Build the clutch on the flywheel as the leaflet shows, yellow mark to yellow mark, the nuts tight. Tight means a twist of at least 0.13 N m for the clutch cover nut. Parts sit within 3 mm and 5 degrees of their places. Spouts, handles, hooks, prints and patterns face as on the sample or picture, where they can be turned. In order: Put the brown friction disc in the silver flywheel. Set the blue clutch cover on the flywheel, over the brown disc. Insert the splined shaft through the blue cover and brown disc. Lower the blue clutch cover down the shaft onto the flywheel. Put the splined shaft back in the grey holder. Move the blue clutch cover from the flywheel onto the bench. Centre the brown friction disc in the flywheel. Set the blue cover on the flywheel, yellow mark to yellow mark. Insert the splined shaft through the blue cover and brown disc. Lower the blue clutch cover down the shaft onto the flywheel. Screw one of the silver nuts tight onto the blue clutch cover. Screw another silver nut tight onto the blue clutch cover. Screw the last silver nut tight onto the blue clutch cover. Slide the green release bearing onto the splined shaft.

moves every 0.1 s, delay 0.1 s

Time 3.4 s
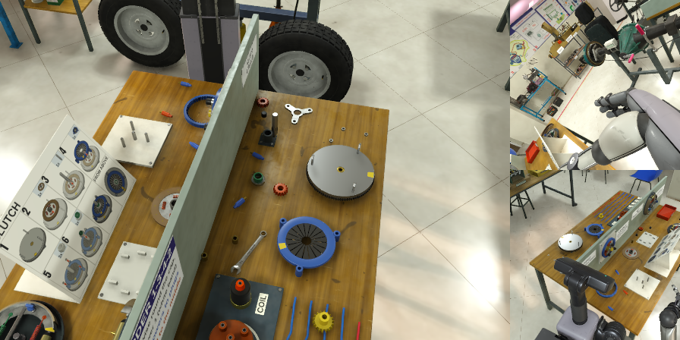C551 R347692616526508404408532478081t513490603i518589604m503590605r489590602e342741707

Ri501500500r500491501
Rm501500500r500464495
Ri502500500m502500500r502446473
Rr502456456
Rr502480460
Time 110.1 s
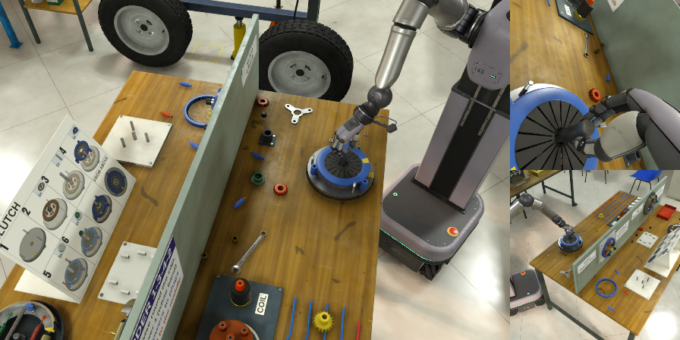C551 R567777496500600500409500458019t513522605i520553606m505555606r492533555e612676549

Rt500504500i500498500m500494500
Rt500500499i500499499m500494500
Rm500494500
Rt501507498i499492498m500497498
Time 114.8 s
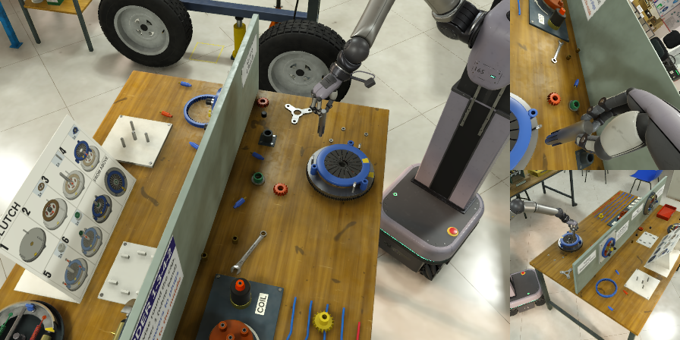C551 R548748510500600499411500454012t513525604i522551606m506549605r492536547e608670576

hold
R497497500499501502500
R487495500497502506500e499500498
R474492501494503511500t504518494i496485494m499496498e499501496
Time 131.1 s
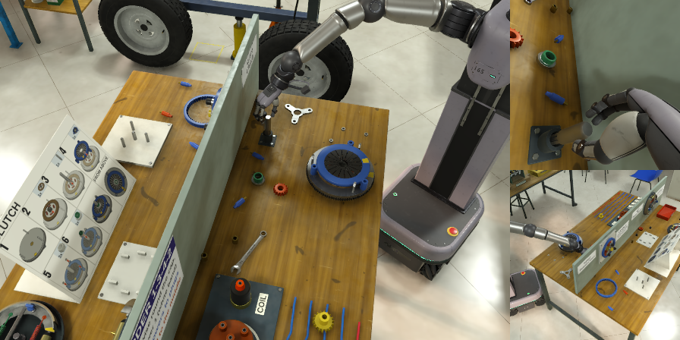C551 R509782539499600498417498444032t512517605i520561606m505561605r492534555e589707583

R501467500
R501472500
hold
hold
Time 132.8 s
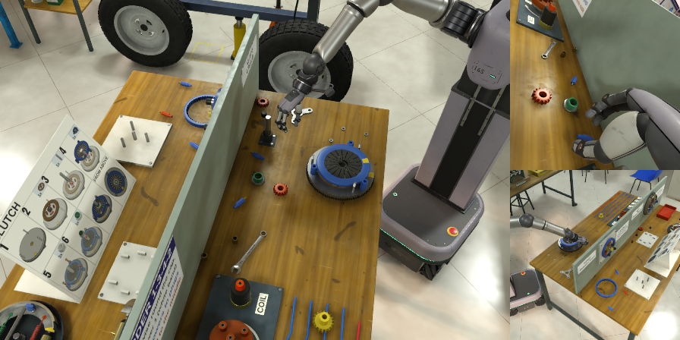C551 R530772517504597475413491452032t512517605i520561606m505561605r492534555e596687578

R536502527496525497500e521466493
R529501536499525498500e520471496
R523500538501523499500e518476497
R517500533502518500500e514482498
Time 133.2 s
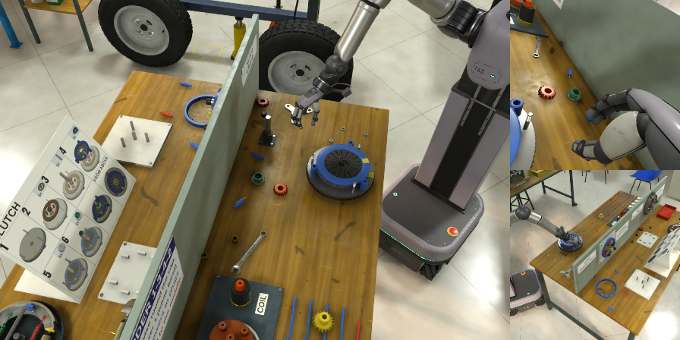C551 R542773526499595470402492480032t512517605i520561606m505561605r492534555e602677576

R511500522502512500500e509488498
R506499511
hold
hold
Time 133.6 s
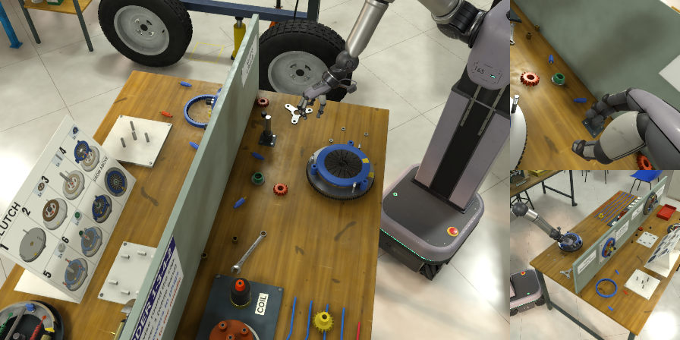C551 R544773532496596471401493490032t512517605i520561606m505561605r492534555e604674576

hold
hold
hold
R501500499
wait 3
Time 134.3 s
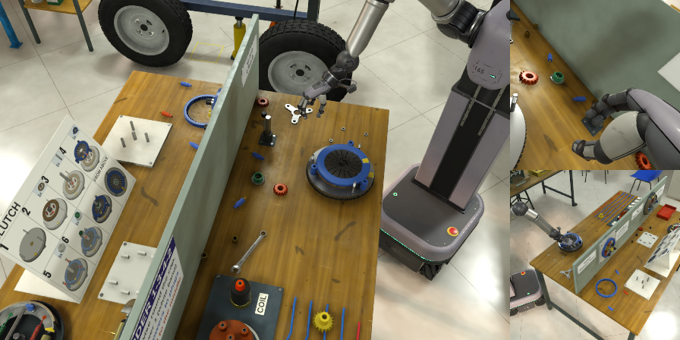C551 R544773532496596471401493490032t512517605i520561606m505561605r492534555e604674575

hold
R503500498499501501500
R510503493496504500500
R523506486491509499500
R538509480487515498500e495506505
R552509478484520497500e493508508
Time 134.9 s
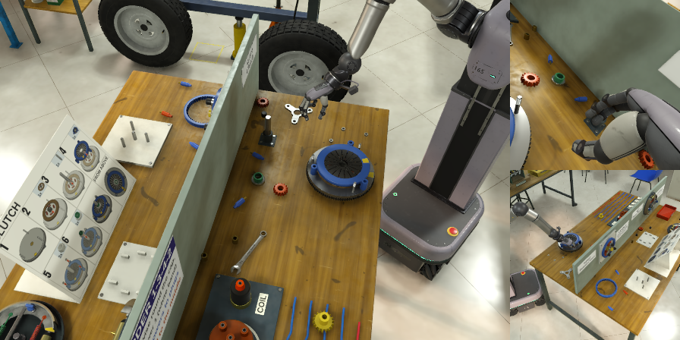C551 R548775529494594467400493496032t512517605i520561606m505561605r492534555e603675576

R562506481484524497500e492510510
R566501488486525497500e492510510
R565497497489523497500e493509510
R557494504493519498500e494508509
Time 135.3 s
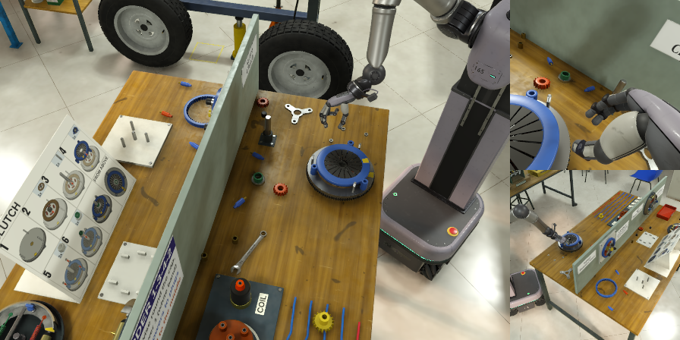C551 R569776523486587453403498525032t512517605i520561606m505561605r492534555e601677579

R543493506496514499500e496506507
R527494505498509500500e497504505
hold
R506498501
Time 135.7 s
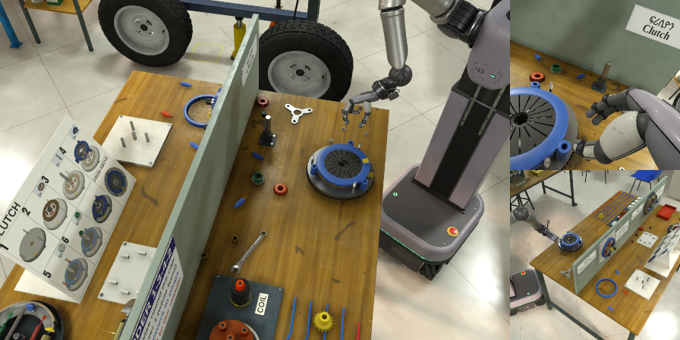C551 R579774524480585451407500537032t512517605i520561606m505561605r492534555e600679580

hold
hold
hold
R500522500t500501500i500499500m500499500
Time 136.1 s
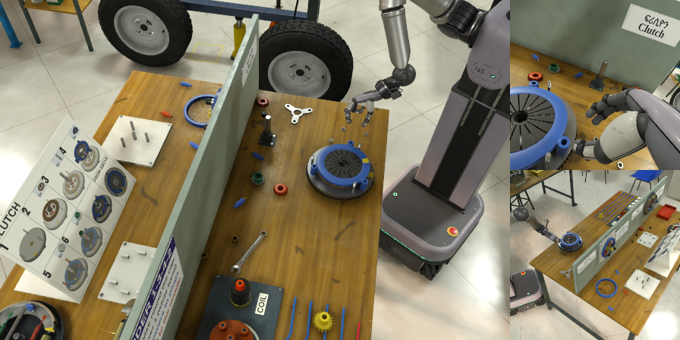C551 R580774525480585451407500538032t512517605i520561606m505561605r492534555e600679581

R499541500
R500541500
R500526500t500501500
R501509500500499500500
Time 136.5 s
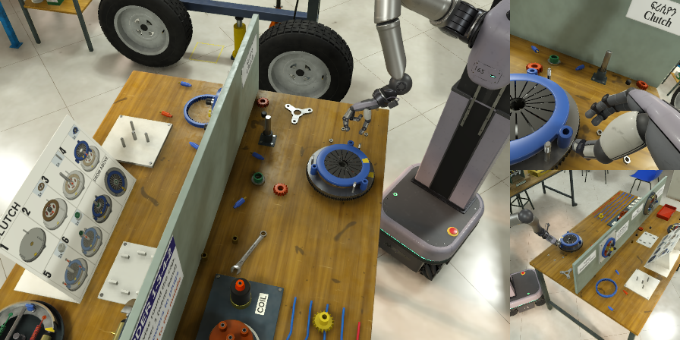C551 R580785525480585452407500538030t512518605i520560606m505560605r492534555e596687575

hold
hold
hold
R499506495
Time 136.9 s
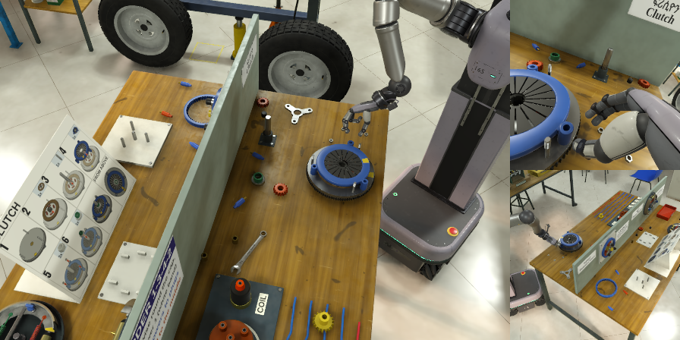C551 R580786525481585452407500537029t513518605i520560606m505560605r492534555e595688575

R497512492
R496517489
R496517489
R497516490
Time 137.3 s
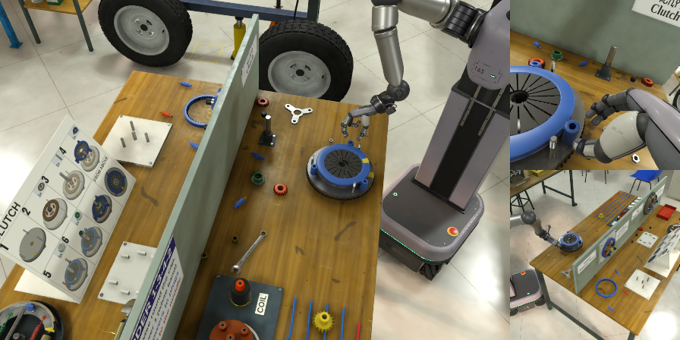C551 R579790522481585452407500537029t513518605i520560606m505560605r492534555e594691571

R498515491
R498514492
R498513492
R499510494
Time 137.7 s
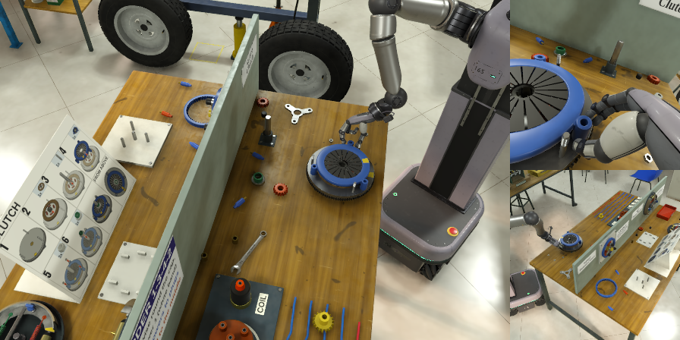C551 R578795519481585452407500537029t513518605i520560606m505560605r492534555e593695567

hold
hold
hold
hold
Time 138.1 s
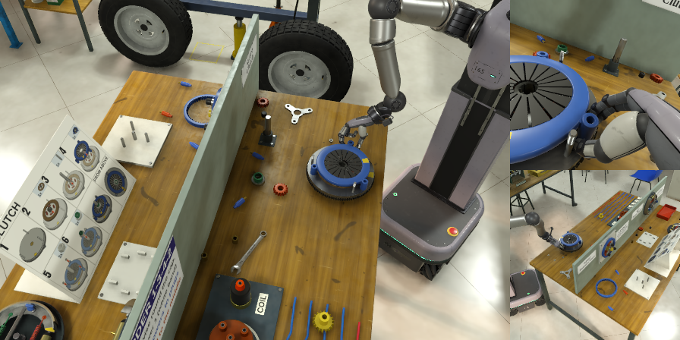C551 R577796519481585451407500537029t513518605i520560606m505560605r492534555e593697566

Rt500505500i500494500m500495500
hold
Rt500506500i500494500
Rt500505500i500493500m500501500
Rt500500499i500494500m500501500
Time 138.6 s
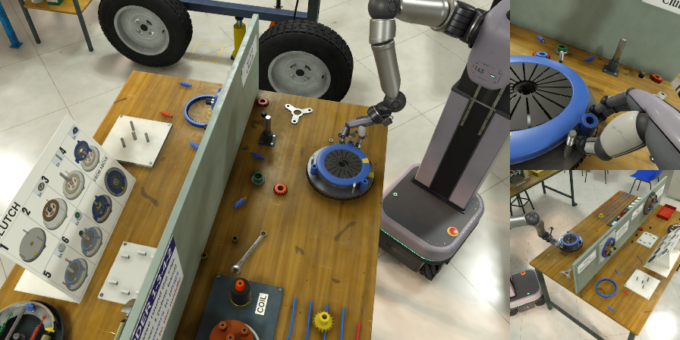C551 R577796519480585452407500537021t513523605i520554606m506558605r492534555e593697566

Rt500499500i500493500
Rt501509498i499495498m499495499
Rt502523492i497489495m499489496r500500498
Rt504535484i496485492m499483493
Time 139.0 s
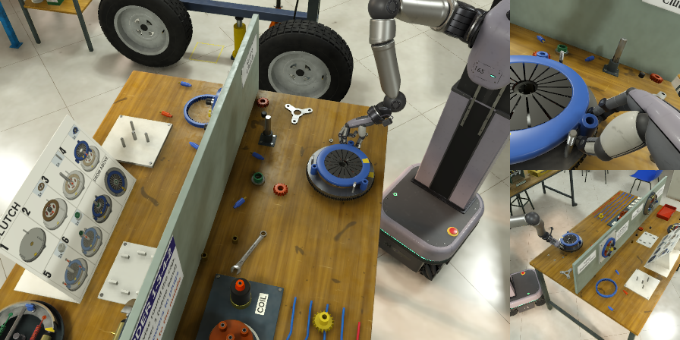C551 R577796519480585452407500537018t512523605i521550606m506558605r492534555e593697566

Rt505534483i496481491m499485493r500500497
Rt505529486i497481492m500489495
Rt506530485i499479491m500488495r500500498
Rt506532484i501478491m500488495r500500498
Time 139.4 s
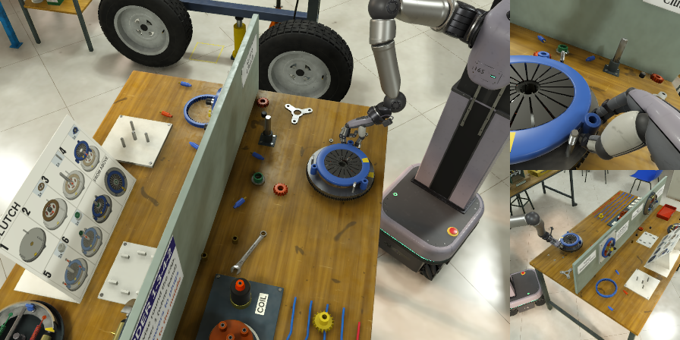C551 R577796518481585451407500537013t511527604i516552606m505553603r492534552e593697566

Rt505529486i499480492m499489496r500500498
R502499500t504522491i496487495m499492497r500500498
R503499501500502500500t504526489i495486494m499490496r500500498
R505499503500503500500t506529486i498482492m500488495r500501498
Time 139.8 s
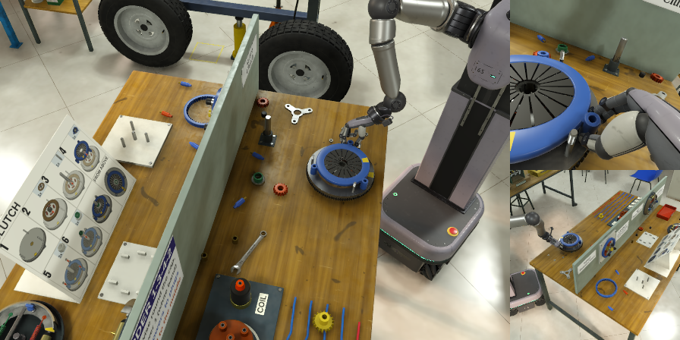C551 R577796519481585452407500537012t511528604i519551606m504553604r492534550e593697566

R506500503500505500500t506531484i497480491m500486494r500501498
R506499503500506500500
R506498502500506500500t504529486i493484493m500488495r500501499
R505498501500505500500t504532483i492483492m500487493
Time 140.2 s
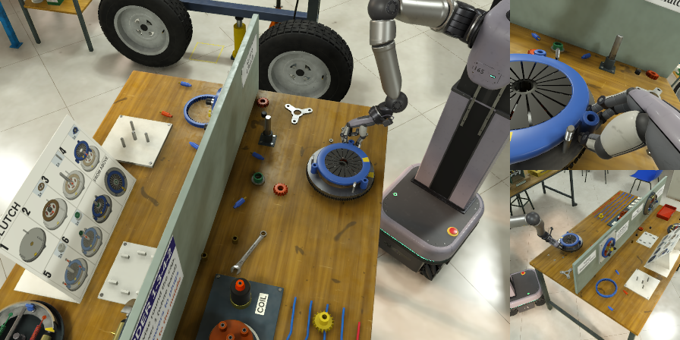C551 R578797520479586453409501542011t513528604i525549605m504553604r492535548e593697565

Rt504531484i492482491r500501499
Ri493479491m500485493
R503498502i491480491
R503498502
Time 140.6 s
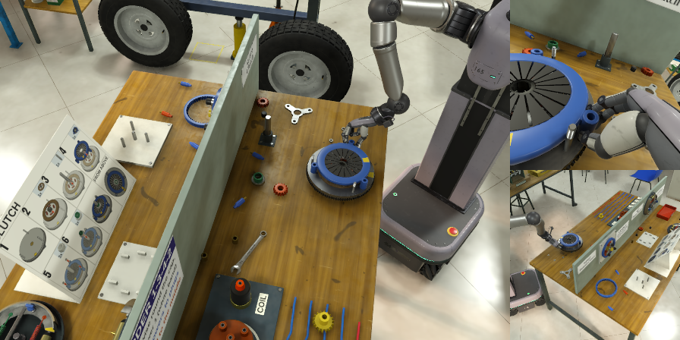C551 R579797520477586454411501545011t513529603i523551606m504554604r492536547e593697564

hold
R502498501
R500498500500497501500
R498497499500494501500
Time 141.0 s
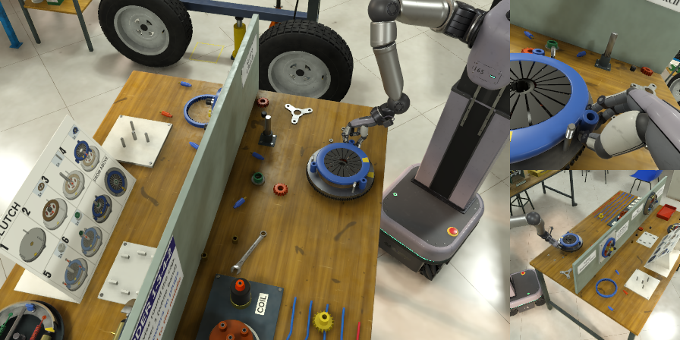C551 R579797520477586454411501545011t514529604i525550606m504553604r492536547e593697564

R497494499502494500500i491479490m500486493
R498490498503496499500
R498485498506499498500
R500481497508500497500
